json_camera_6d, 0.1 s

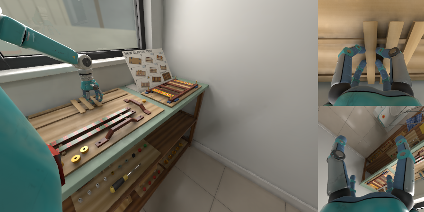R 291 -130 88, 0 85 53, -74 -35 57, 126, tips 0 -73 123, 72 0 123, 0 72 123, -72 0 123. L -378 -32 626, -1 85 52, 7 52 -85, 35, tips 0 23 123, 25 0 123, 0 -25 124, -24 0 124. Base. Head 42 32. Camera 331, 0 -85 -53
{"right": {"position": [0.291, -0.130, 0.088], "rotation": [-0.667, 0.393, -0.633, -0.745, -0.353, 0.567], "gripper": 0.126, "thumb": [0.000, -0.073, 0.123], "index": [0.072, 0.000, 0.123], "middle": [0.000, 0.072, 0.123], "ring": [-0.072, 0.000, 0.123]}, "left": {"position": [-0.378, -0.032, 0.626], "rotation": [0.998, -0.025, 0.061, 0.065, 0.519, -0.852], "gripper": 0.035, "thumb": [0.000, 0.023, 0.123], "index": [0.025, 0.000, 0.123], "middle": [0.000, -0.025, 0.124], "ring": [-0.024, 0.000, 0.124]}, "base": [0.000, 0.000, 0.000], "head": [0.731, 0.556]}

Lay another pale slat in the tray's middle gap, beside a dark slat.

{"right": {"position": [0.291, -0.130, 0.088], "rotation": [-0.667, 0.393, -0.632, -0.745, -0.353, 0.567], "gripper": 0.126, "thumb": [0.000, -0.073, 0.123], "index": [0.072, 0.000, 0.123], "middle": [0.000, 0.072, 0.123], "ring": [-0.072, 0.000, 0.123]}, "left": {"position": [-0.378, -0.032, 0.626], "rotation": [0.998, -0.025, 0.061, 0.065, 0.519, -0.852], "gripper": 0.018, "thumb": [0.000, 0.013, 0.118], "index": [0.008, 0.000, 0.116], "middle": [0.000, -0.008, 0.116], "ring": [-0.007, 0.000, 0.116]}, "base": [0.000, 0.000, 0.000], "head": [0.730, 0.556]}
